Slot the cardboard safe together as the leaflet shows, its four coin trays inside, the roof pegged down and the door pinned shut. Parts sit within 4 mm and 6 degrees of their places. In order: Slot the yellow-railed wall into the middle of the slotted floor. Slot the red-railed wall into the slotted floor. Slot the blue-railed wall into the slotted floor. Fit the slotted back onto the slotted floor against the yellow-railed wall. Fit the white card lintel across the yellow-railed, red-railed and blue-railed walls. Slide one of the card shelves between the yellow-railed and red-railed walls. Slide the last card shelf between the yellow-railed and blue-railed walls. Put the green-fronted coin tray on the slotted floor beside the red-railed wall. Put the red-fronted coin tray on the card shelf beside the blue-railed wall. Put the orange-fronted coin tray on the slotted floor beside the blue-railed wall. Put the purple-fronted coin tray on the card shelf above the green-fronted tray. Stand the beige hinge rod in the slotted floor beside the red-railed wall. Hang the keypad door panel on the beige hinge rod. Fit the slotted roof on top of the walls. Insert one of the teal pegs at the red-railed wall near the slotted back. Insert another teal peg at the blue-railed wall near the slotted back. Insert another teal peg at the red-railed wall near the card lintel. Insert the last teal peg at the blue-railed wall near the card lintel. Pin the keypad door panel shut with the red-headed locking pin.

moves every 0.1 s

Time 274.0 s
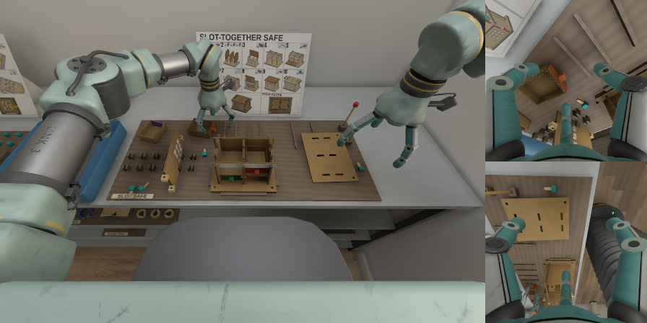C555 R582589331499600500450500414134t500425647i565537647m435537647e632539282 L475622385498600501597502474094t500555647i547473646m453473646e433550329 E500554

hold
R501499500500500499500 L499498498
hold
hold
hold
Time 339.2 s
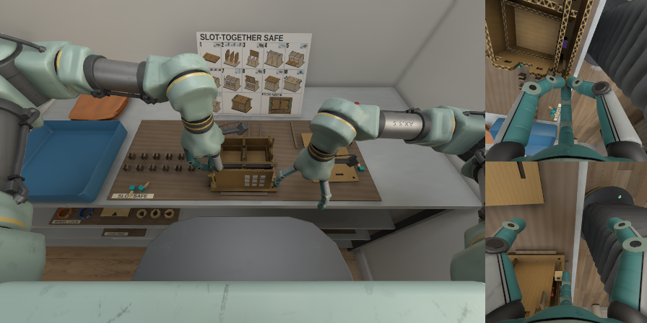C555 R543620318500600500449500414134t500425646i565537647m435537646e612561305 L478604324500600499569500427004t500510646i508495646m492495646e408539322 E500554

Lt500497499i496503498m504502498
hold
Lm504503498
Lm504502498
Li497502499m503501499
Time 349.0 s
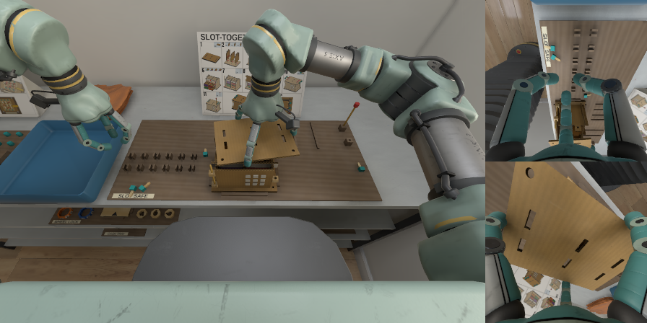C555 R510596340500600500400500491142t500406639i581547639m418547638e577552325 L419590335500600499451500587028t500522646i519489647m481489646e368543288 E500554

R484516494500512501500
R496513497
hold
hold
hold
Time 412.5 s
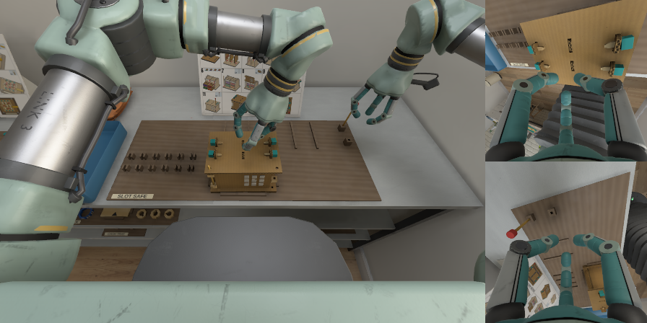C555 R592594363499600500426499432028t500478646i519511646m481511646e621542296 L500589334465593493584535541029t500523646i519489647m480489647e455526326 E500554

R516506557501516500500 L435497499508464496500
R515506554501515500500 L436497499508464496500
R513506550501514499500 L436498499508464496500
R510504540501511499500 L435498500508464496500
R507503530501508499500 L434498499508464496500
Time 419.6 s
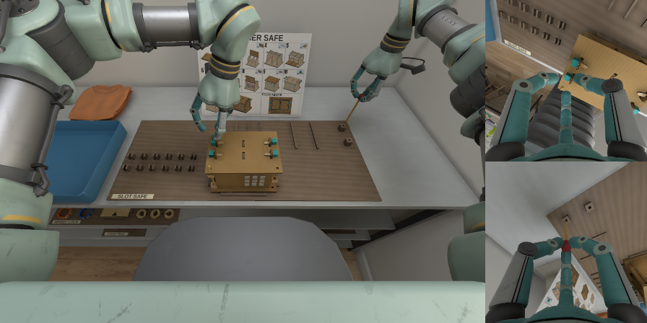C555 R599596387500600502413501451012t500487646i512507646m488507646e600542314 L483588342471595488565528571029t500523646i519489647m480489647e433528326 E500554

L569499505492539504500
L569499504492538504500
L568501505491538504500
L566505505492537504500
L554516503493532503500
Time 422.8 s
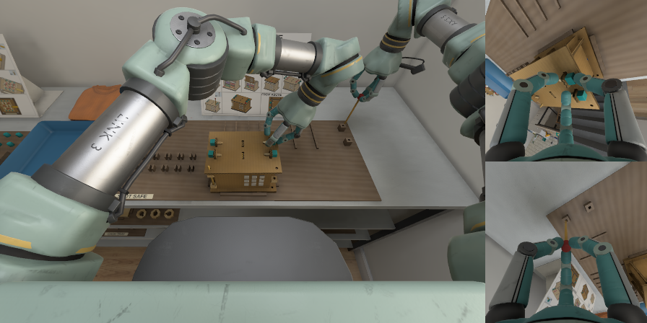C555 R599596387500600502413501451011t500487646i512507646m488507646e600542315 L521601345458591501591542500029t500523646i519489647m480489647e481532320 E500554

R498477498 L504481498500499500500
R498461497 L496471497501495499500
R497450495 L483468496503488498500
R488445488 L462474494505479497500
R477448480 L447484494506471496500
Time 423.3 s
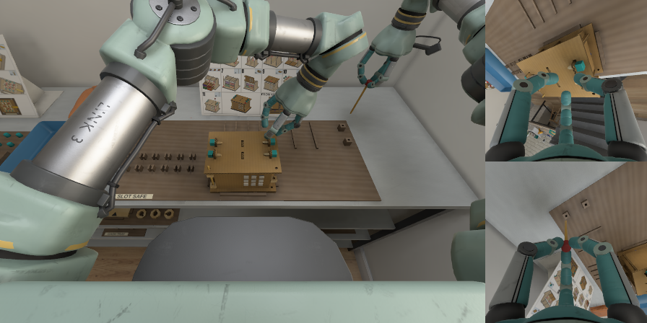C555 R598581386500600502413501451011t500487646i512507646m488507646e597532315 L517591344460591498591540512029t500523646i519489647m480489647e475525321 E500554

R465461469499500500500 L437493493507466496500
R457475462 L435497493507465495500e422509515
R453488457 L435499492507465496500e421514510
R452495455499500501500 L435499492507464496500
R451498455 L435499492508464496500
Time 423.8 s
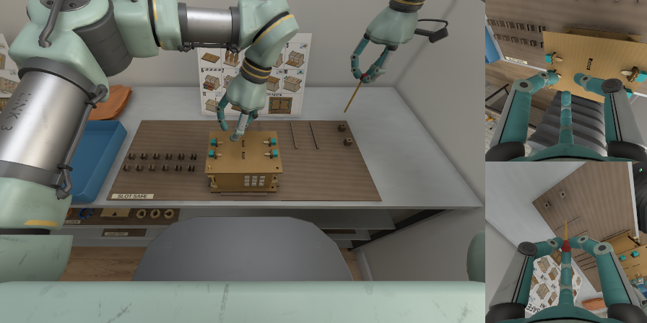C555 R581570372500600502413501451011t500487646i512507646m488507646e608527307 L491589341469595490575530559029t500523646i519489647m480489647e442528327 E500554

R450499454 L434499492508464496500
R449499455 L434499491508465495500
R449499455499500501500 L434499492507465495500
R449499455e493510508 L435499492507465496500
R450498455498499501500e489510511 L435499492507464496500
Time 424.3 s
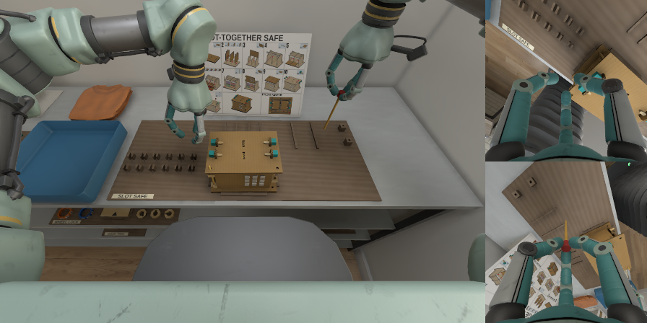C555 R560570353499600501413500451011t500487646i512507646m488507646e610530306 L464590339483598488536517592029t500523646i519489647m480489647e408534321 E500554

R450499456 L435499492507464496500
R451498456 L435499492508464496500
R450499456 L436499491508465496500e442518456
R451499456499500501500 L437499491508466496500
R454499459 L441499491507468496500
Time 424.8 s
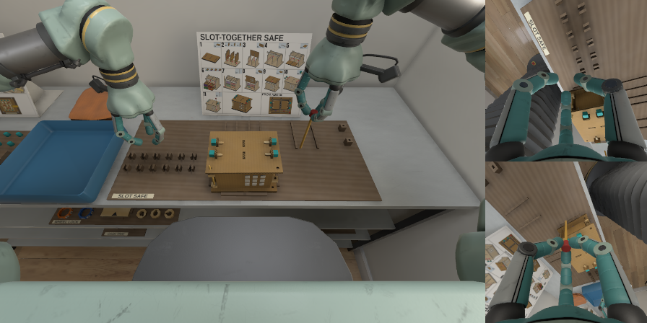C555 R538570335499600500413499451011t500487646i512507646m488507646e602533313 L436590336495600494484505599029t500523646i519489647m480489647e381541303 E500554

R459499462 L447499493506471496500
R468499470499499501500 L458499494505476497500
R476499477 L469499495504482498500
R487499486 L483499497502489499500
L493498498
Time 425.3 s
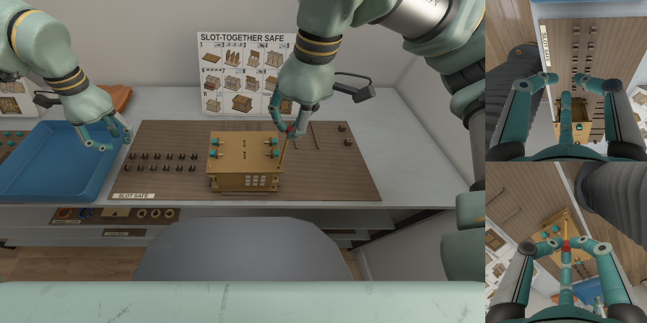C555 R525570323498600499414498450011t500487646i512507646m488507646e592535319 L419590335501600500452500588029t500523646i519489647m480489647e368545288 E500554

hold
hold
hold
hold
Ri492497496m509494495
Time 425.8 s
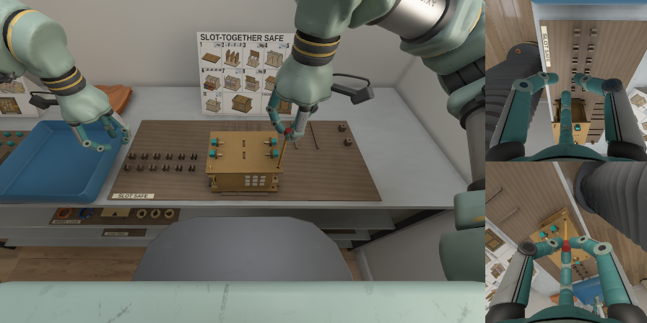C555 R524570323498600499414498450011t500487646i512507646m488507646e591535319 L418590335501600500451500587029t500523646i519489647m480489647e368545287 E500554

R501499499 L502498499
R502499500 L504498499
hold
R502499500
hold
hold
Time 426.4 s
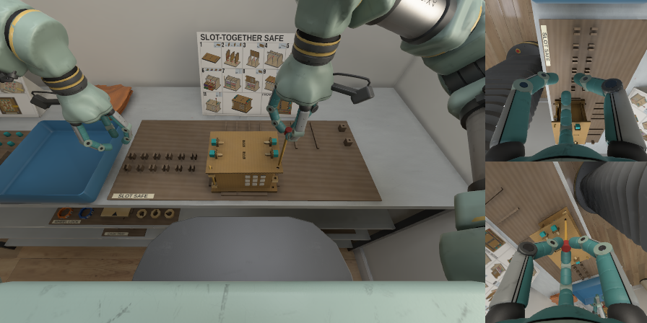C555 R524570323498600499414498450012t500487646i512507646m488507646e591535319 L419590335501600500451500587029t500523646i519489647m480489647e368545288 E500554

R500503499
R500507498501500500500
R500510498 L501499499
R500509499
R501509499
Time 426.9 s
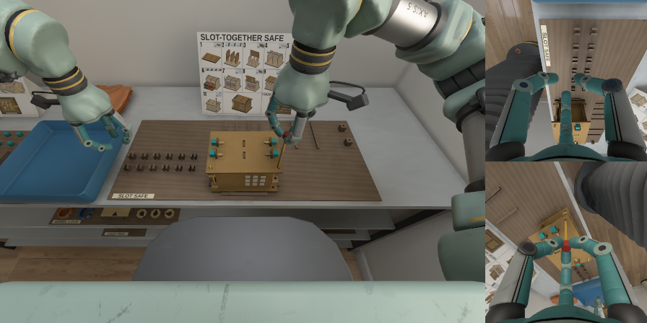C555 R524574323498600500413498450012t500487646i512507646m488507646e591537320 L419590335501600500451500587029t500523646i519489647m480489647e368545288 E500554

R501511499
R502517499
R502523499
R502525499499501501500
R501522499
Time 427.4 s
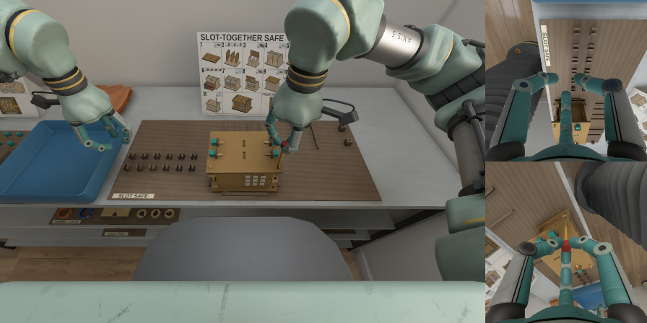C555 R524583323498600499413498450012t500487646i512507646m488507646e592543320 L419590335501600500451500587029t500523646i519489647m480489647e368545288 E500554

R501514499
hold
R501501499
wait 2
R501500499
R501501499i493496496m510496495
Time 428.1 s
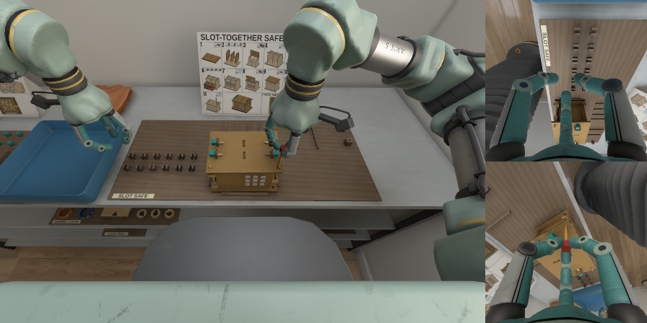C555 R524585323497600499413497451012t500487646i512507646m488507646e593546320 L419590335501600500451500587029t500523646i519489647m480489647e368545288 E500554

R501503499
R501503498
R501503498
R501503498
R501504499i491496496m508494495
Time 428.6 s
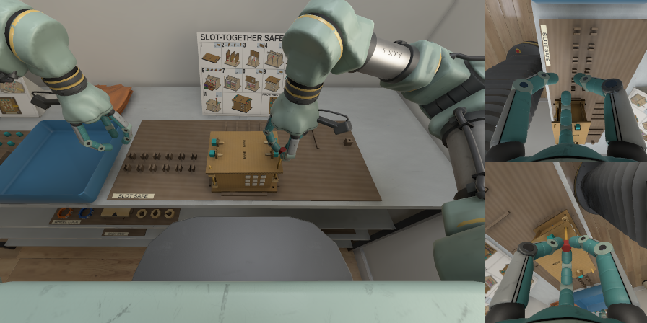C555 R524587323497600499413497451011t500487646i513506646m489508646e593547320 L419590335501600500451500587029t500523646i519489647m480489647e368545288 E500554

R501504499
R501503499
hold
hold
hold
R501506498
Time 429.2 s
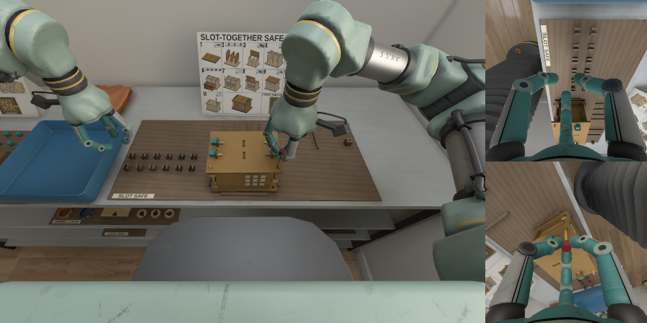C555 R524589323498600499413497451011t500487646i512506646m488507646e593549320 L419590335501600500451500587029t500523646i519489647m480489647e368545288 E500554

R501513498500500499500
R501521499
R501523499
R500522499
R501518499500500499500
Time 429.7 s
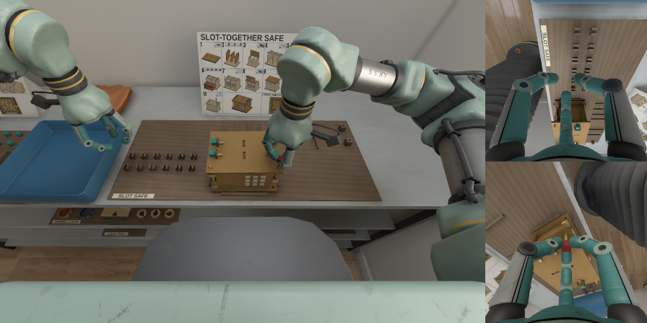C555 R524597323499600498413498451011t500487646i512506646m488507646e593554319 L419590335501600500451500587029t500523646i519489647m480489647e368545288 E500554

R501511498
hold
Ri490497496
hold
hold
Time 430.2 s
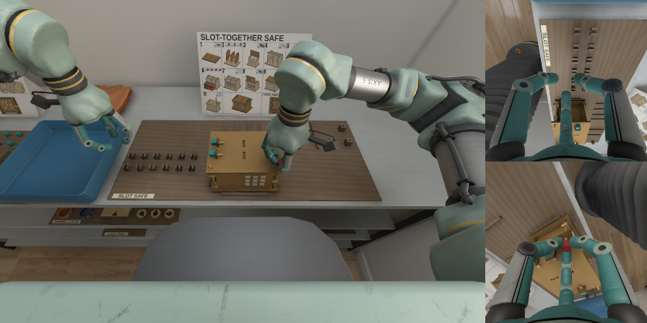C555 R524600323499600498413499450011t500487646i512507646m488507646e593556319 L419590335501600500451500587029t500523646i519489647m480489647e368545288 E500554

R500499500
R500501500499500499500
R500502500
R500503500
R501504499
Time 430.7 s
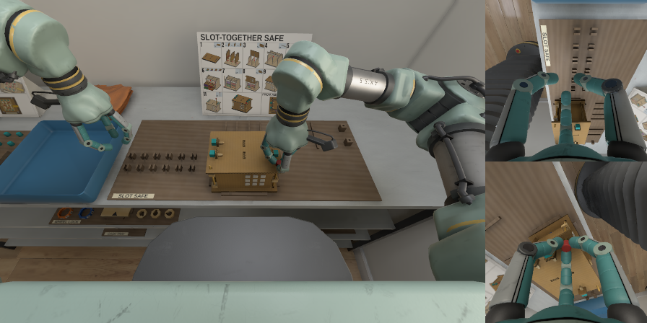C555 R524601323500600497413499450011t500487646i512507646m488507646e592556320 L419590335501600500451500587029t500523646i519489647m480489647e368545288 E500554

R501504499
R501504498
R501504499
R501504499
R501502499
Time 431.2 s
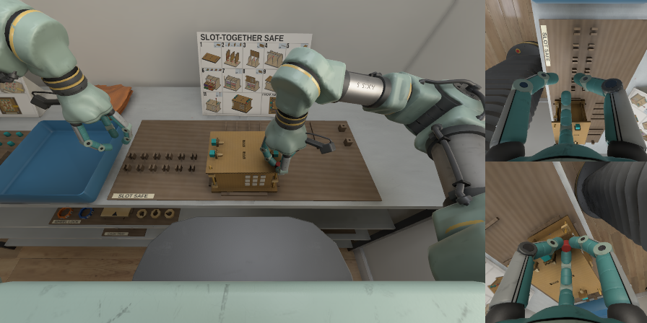C555 R524603323500600497413499450011t500487646i512507646m488507646e592557319 L419590335501600500451500587029t500523646i519489647m480489647e368545288 E500554

hold
hold
Rt500504498i493497496m506495496
Rt500501499i498499499m502498499
Rt500499500i501500500m500501500
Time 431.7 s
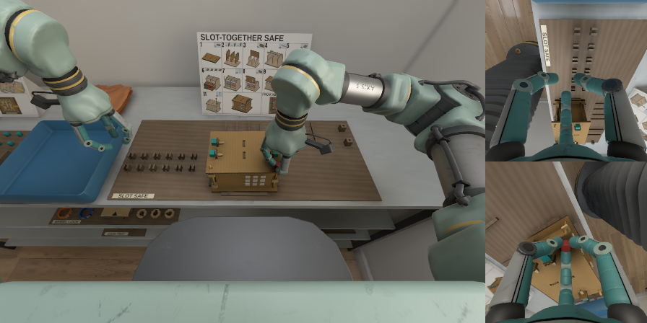C555 R524603323500600497413499450013t500486646i512507646m487507646e592557319 L419590335501600500451500587029t500523646i519489647m480489647e368545288 E500554

Rt500498500i502501500m499501500
Rt500497500i503502500m497502500
Rt500496500i503503500m496502500
Ri503502500
Rt500497500i503502500
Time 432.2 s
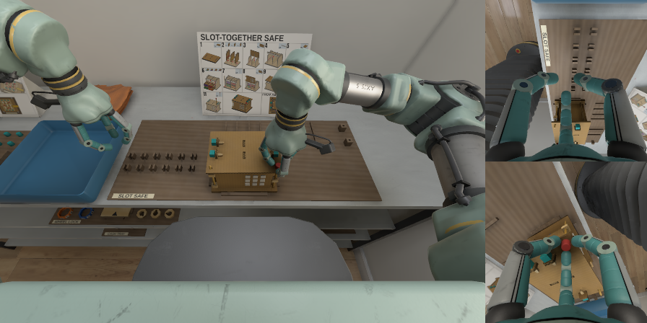C555 R524603323500600497413499450022t500481646i516509646m484510646e592557319 L419590335501600500451500587029t500523646i519489647m480489647e368545288 E500554

R501497499m498501500
R501489499
R502479499500499500500
R508468500500498500500m499500501
R517463501500496500500
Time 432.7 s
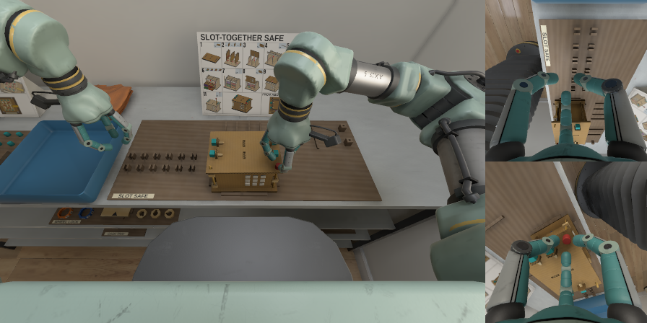C555 R525596324501600497414499449026t500480646i518510646m482511647e593553320 L419590335501600500451500587029t500523646i519489647m480489647e368545288 E500554

R534469504500492500500e529479486
R549480506501488501500e542486476
R560491508501486501500e552490467
R564497508501485500500
R565499509501485500500
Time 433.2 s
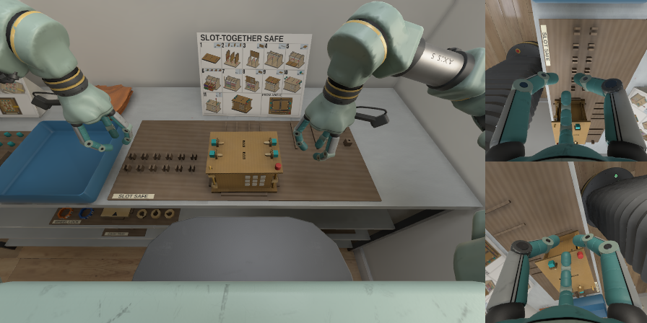C555 R547590327500600498424499435026t500480646i518510646m481511647e610546309 L419590335501600500451500587029t500523646i519489647m480489647e368545288 E500554

R564499509501485500500
R564499509501484500500
R563499509501484500500
R560499508501485500500
R554499507501487500500
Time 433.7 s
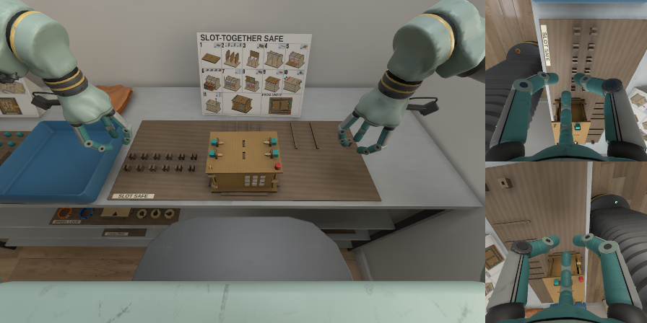C555 R573590331499600499441499419026t500480646i518510646m481511647e627543290 L419590335501600500451500587029t500523646i519489647m480489647e368545288 E500554

R543499505501490500500
R531499504501492500500
R518499502
hold
hold
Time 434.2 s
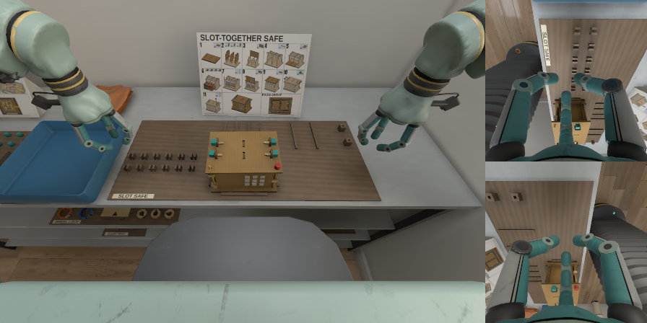C555 R584590332499600500449500414026t500480646i518510646m481511647e633543282 L419590335500600500451500587029t500523646i519489647m480489647e368545288 E500554

hold
hold
hold
R499498499
hold
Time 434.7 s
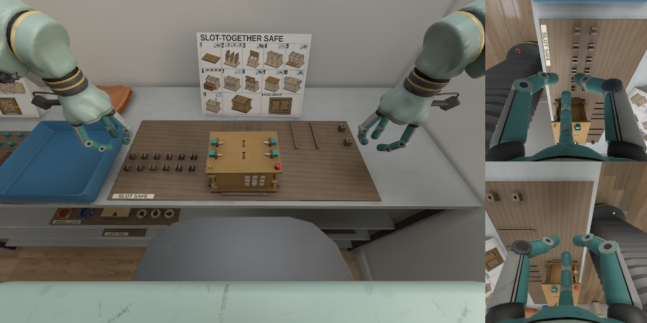C555 R584590332499600500448500414026t500480646i518510646m481511647e633543282 L419590335501600500451500587029t500523646i519489647m480489647e368545288 E500554

hold
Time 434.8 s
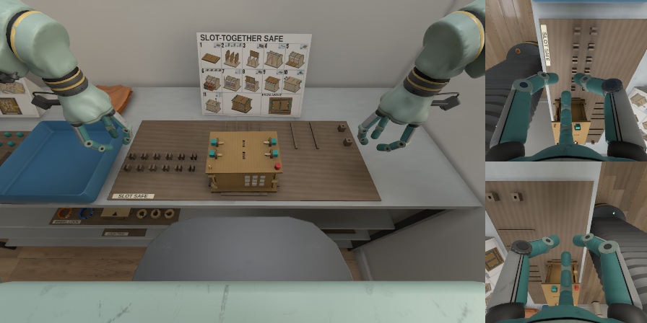C555 R584590332499600500448500414026t500480646i518510646m481511647e633543282 L419590335501600500451500587029t500523646i519489647m480489647e368545288 E500554

R499499499
hold
hold
hold
hold
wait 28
done
